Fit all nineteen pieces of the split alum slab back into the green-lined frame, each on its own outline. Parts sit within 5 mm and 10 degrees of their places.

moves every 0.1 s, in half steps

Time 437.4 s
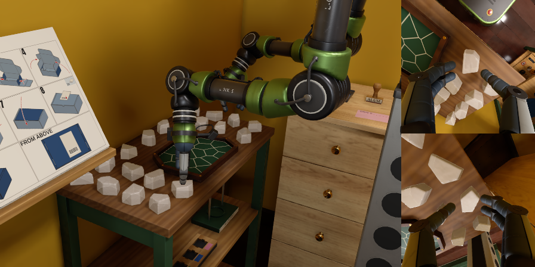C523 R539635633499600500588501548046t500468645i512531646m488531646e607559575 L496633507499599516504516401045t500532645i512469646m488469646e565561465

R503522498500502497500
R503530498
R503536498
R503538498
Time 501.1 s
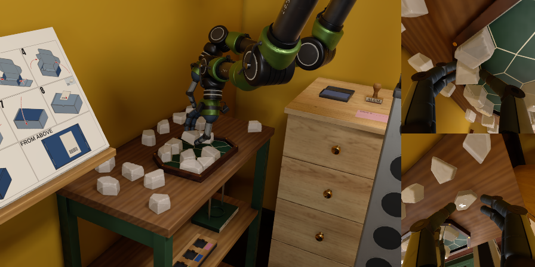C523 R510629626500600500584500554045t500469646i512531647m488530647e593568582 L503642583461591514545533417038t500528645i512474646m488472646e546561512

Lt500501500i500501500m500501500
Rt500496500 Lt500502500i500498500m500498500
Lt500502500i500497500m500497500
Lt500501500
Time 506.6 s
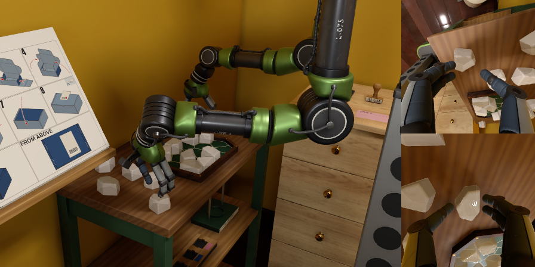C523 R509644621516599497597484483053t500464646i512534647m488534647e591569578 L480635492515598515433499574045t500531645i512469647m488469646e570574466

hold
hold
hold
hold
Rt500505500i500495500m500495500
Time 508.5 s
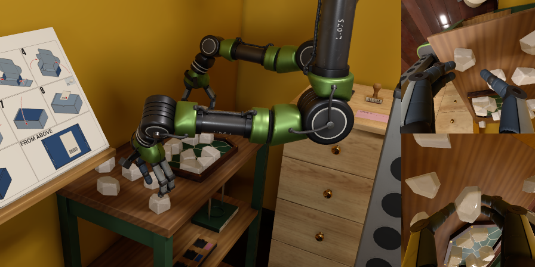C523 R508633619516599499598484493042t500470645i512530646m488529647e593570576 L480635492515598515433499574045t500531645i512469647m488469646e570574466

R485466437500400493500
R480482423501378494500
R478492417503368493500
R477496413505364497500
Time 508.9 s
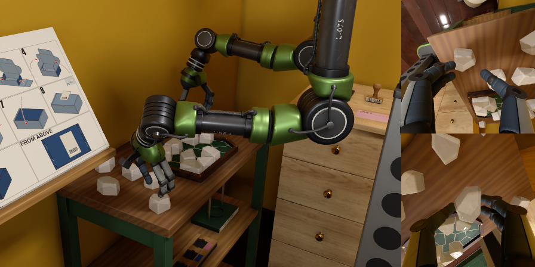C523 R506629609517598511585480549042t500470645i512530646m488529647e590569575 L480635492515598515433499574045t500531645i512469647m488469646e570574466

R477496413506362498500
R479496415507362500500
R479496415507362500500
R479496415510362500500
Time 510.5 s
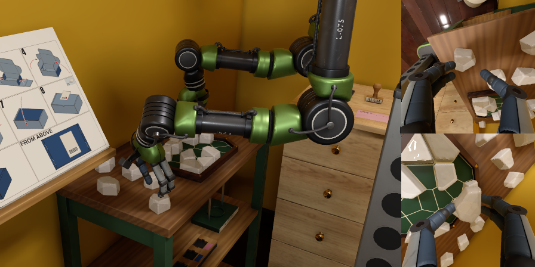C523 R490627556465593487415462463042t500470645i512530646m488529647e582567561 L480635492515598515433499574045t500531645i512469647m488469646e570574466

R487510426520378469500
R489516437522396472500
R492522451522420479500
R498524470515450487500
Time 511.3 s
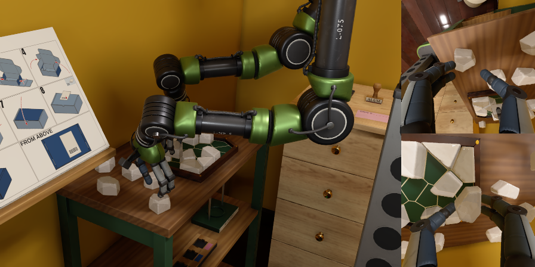C523 R488633543494599486458485410042t500470645i512530646m488529647e568559552 L480635492515598515433499574045t500531645i512469647m488469646e570574466

R503500500
hold
hold
R504502499 L506500498500498500500t500505500i500495500m500496500
R503506500 L508504497
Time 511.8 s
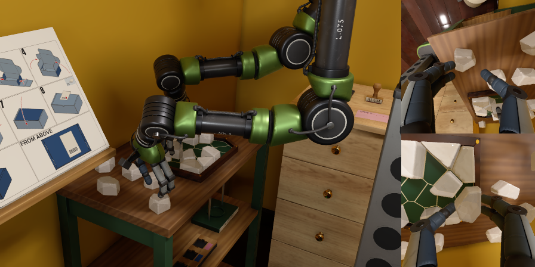C523 R488633543494599486458485410042t500470645i512530646m488529647e568559552 L480635492515598515432499574048t500533645i512468647m488468646e570574466

R506518501 L511514495499496498500i500496500m500496500
R504528499500498503500 L511522495497496500500
R504536499 L509532496
R503538500 L506534498
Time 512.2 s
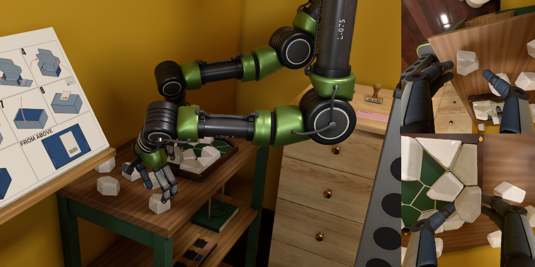C523 R489638543493599486459484410042t500470645i512530646m488529647e568559552 L481639491515598514431500572054t500536645i512465646m488465646e571574466

R503532500500500500500 L504530499
R503526500 L503522500
R503518500 L503512500
R503510500 L503506500
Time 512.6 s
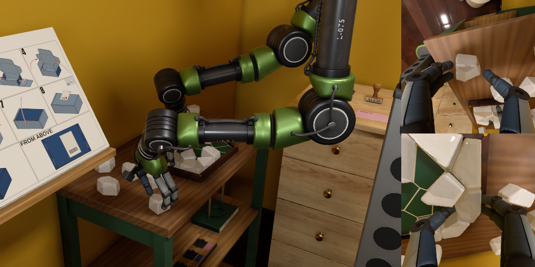C523 R489643543493599486459484410042t500470645i512530646m488529647e566558552 L481642491515598514431501572054t500536645i512465646m488465646e571574466

hold
hold
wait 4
R502498503
hold
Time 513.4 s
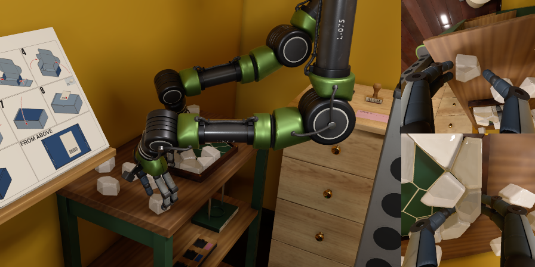C523 R489643543493599486459484410042t500470645i512530646m488529647e566558552 L481643491515598514431500572054t500536645i512465646m488465646e571574466

hold
R503498500t500505499i500496499m500496499 Lt500495500i500505500m500505500
R503496500t500501500i500499500m500499500
R503486500t500498500i500502500m500502500 Li500505500
R503474500t500497500i500503500m500503500 L503498500503500500500t500495500i500505500m500505500
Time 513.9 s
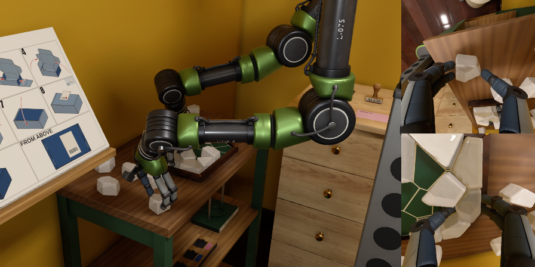C523 R489643543493599486459484410044t500469645i512530647m488530647e566558552 L481643491515598514431500572046t500532645i512469647m488469646e571574466

R503454505t500496500i500504500m500504500 Li500505500m500505500
R505440511500498500500m500505500 Lt500501500i500500499m500505500
R511436536502494499500 Lt500497500i500502500m500501500
R516442564502490499500m500502500 L503498500t500493498i500504499m500503499
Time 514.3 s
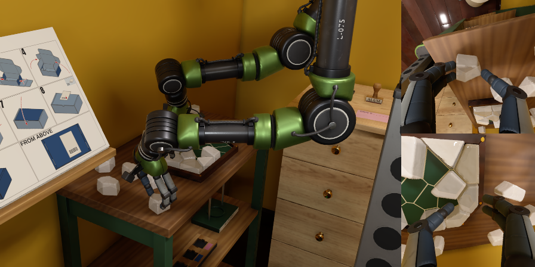C523 R489635545493599486460485410052t500465645i512534647m488534647e569560553 L481643491515598515431500572044t500532646i512470646m488472647e571574466

R524458606504486499500t500499500i500501500 L503492500t500488497i500508498m500505498
R530476638506482498500 L503484500m500506498
R533490660508478497500 L501466502t500490498i500508498m500508498
R536496671508476497500 L501448504498502501500
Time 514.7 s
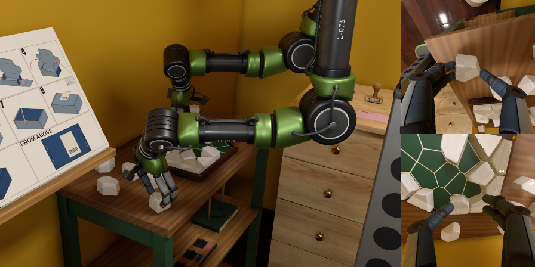C523 R493630564496599488468487406053t500464645i512534646m488535647e576564560 L482641491515598515431499572042t500530645i512471646m488471646e571574466

R538498674510474497500 L498432511497510502500
R538498674510474497500 L498424518495522503500
R538498674512474499500 L505430528491548509500
R538498674510476500500 L514442537489572513500
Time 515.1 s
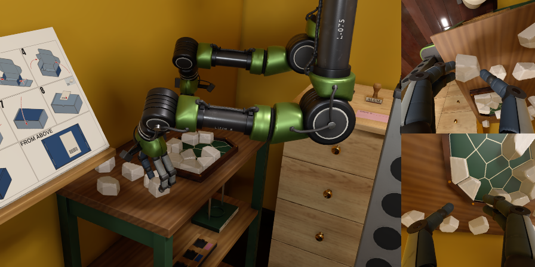C523 R498630592499600492482492402053t500464645i512534646m488535647e581567567 L481630493514598511439500579042t500530645i512471646m488471646e570574466

R538498674510476500500 L524460544487600519500
R537498673510476500500 L530474550486618525500
R535500664510476500500 L534484552484628526500
R533500651510478500500 L533486553484632526500
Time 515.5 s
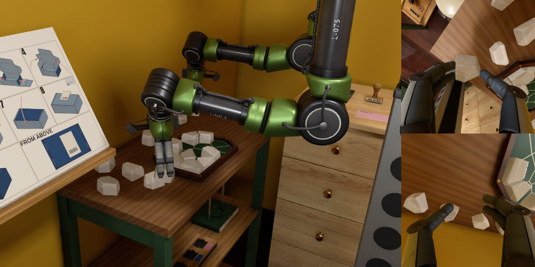C523 R504629619500600496495496400053t500464645i512534646m488535647e584567575 L485625500504600497493504600042t500530645i512471646m488471646e568574465

R527498618507484500500 L530488552483632527500
R520498584506488501500 L528488554481632528500
R511498546 L525488553479632532500
L521486554477630533500
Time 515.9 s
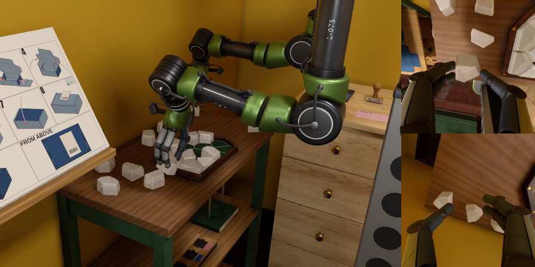C523 R507630636500600499503499400053t500464645i512534646m488535647e585567579 L489623508483598490559519578042t500530645i512471646m488471646e567574465

L515486553478628535500
L513488552477626536500
L507490554479626537500
R502498499 L504490554480626534500
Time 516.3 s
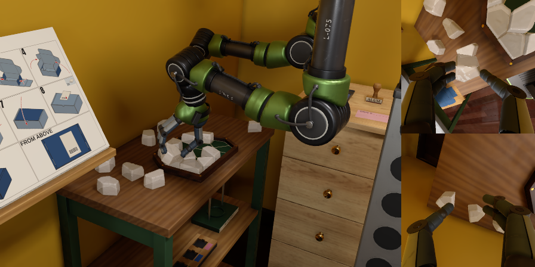C523 R507630637499600500504500400053t500464645i512534646m488535647e585566579 L490622517458591499589541519042t500530645i512471646m488471646e567574464

L501490556480624531500
L496492557478624528500
L496494560475622523500
L494498561471622518500
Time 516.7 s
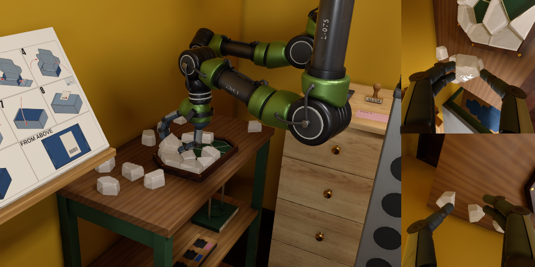C523 R507629637499600500504500400053t500464645i512534646m488535647e585566579 L489620527450584521572553456042t500530645i512471646m488471646e566574463

L495500562464620511500
L496502564457618509500
L502504565450614506500
L506506567445612505500
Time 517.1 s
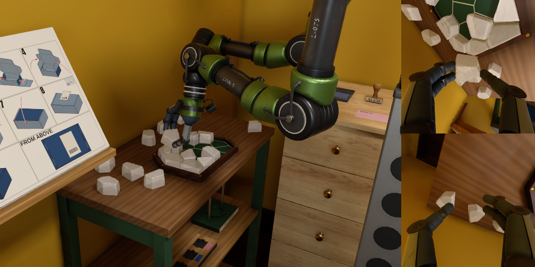C523 R507629637499600500504500400053t500464645i512534646m488535647e585566579 L488621537463588531525541412042t500530645i512471646m488471646e560574470

L511508568437610505500
L515510570431606507500
L520512569429602511500
L523516567432594514500
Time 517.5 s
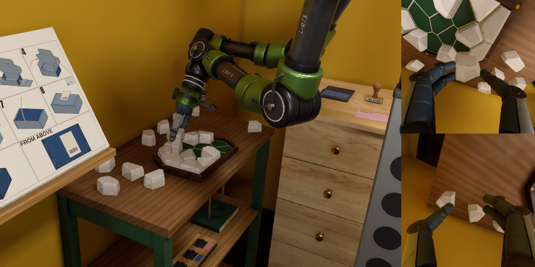C523 R507629637499600500503500400053t500464645i512534646m488535647e585567579 L490623548475595516467507406042t500530645i512471646m488471646e554572481

L522522555442580515500
R502498499 L520526542454562515500
L513526525471538511500
L508522511486520508500
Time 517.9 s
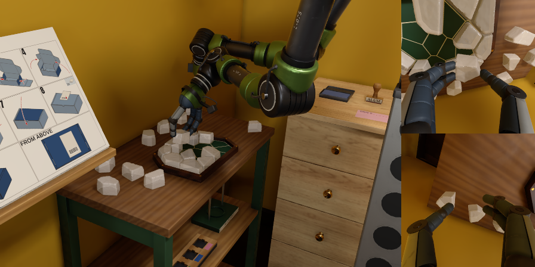C523 R507630637499600500503500400053t500464645i512534646m488535647e585567579 L493627556470595498435478427042t500530645i512471646m488471646e554571489

L504514502495508503500
hold
hold
hold
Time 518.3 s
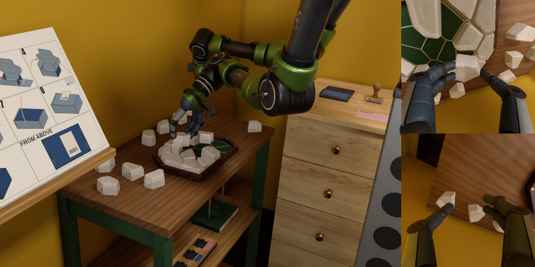C523 R507630637499600500503500400053t500464645i512534646m488535647e585567579 L493629556468595497433476430042t500530645i512471646m488471646e554571490

hold
hold
hold
R499498496
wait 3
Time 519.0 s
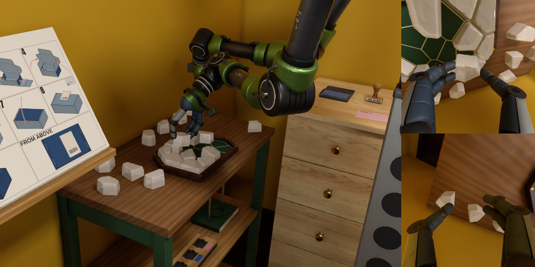C523 R507630636499600500504500400053t500464645i512534646m488535647e585566579 L493629556469595497433476430042t500530645i512471646m488471646e554571490

hold
L500502497
L499508498
L499520498
L499530498500498500500
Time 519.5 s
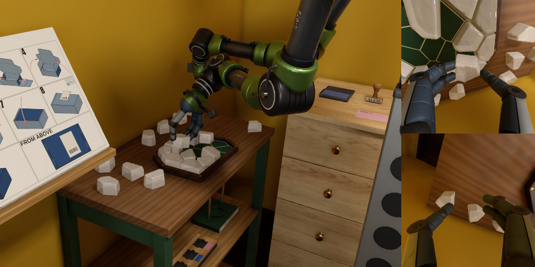C523 R507630636499600500504500400053t500464645i512534646m488535647e585566579 L493631556469595497433476430042t500530645i512471646m488471646e554571490

L500538497
L502540499
L502536499
L502528499
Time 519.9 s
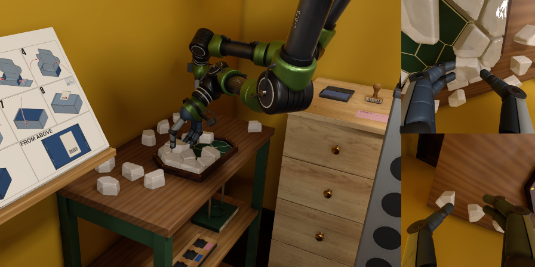C523 R507630636499600500504500400053t500464645i512534646m488535647e585566579 L493637556469595497434476429042t500530645i512471646m488471646e553570491

L502518499
L500512497
hold
hold
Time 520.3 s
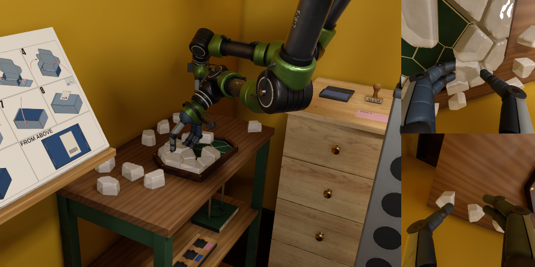C523 R507629636499600500504500400053t500464645i512534646m488535647e585566579 L493639556469595497434476429042t500530645i512471646m488471646e553570492

hold
L502498499
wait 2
Rt500498500i500503500m500502500 L500500497498500501500t500496499i500504499m500504499
L500498497497498502500t500499500i500501500m500501500
Rt500498500i500502500 L499498496495494503500t500502500i500498500m500498500
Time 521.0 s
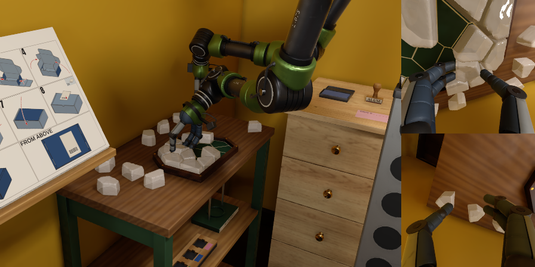C523 R507630636499600500503500400056t500463645i512536646m488536647e585566579 L493639556468595496434475429043t500531645i512470646m488470646e553570492

R500498497500502500500 L500496493495490506500t500502500i500498500m500498500
R494500495500512503500m500501500 L499494491493490507500i500498500m500498500
R483502493500528507500 L499492491493490507500
R462504485503554515500 L498482494t500502500
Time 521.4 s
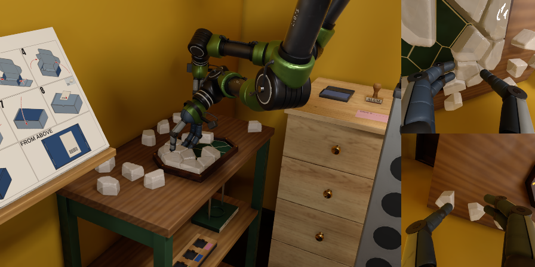C523 R505630636497600500495499400057t500462645i512537646m488537647e584566580 L493639555465593491439470427045t500531645i512468646m488469646e552569495

R445508478506578523500 L498470494t500503500
R435514475510592525500 L492454489502494499500
R439518477512590524500 L482446478505488497500
R453516482510570517500 L459450456510474493500m500499500
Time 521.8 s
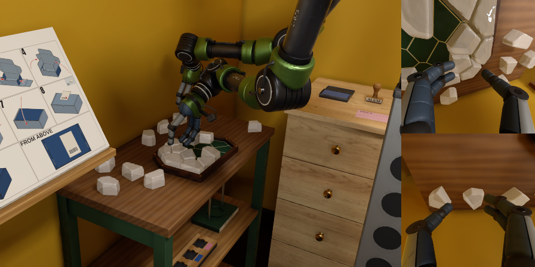C523 R495633633486599508450500413057t500462645i512537646m488537647e575562580 L491632553466593490442471424048t500533645i512468646m488468646e552569493

R469514488508546511500 L432464433516460488500t500500501
R485508493505524507500 L407482407522446487500
L391496388528436485500
R500500497501504502500 L381504378531430488500
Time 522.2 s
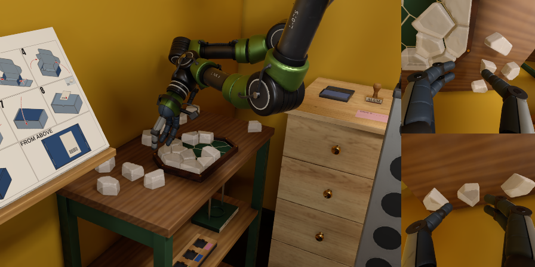C523 R493634632484598513438501422057t500462645i512537646m488537647e569559581 L477629539476597494465485408048t500533646i512468646m488468646e548570490

L378506373533428491500
L378508373535426497500
L382510375534428500500i500499500
L394512389531436502500
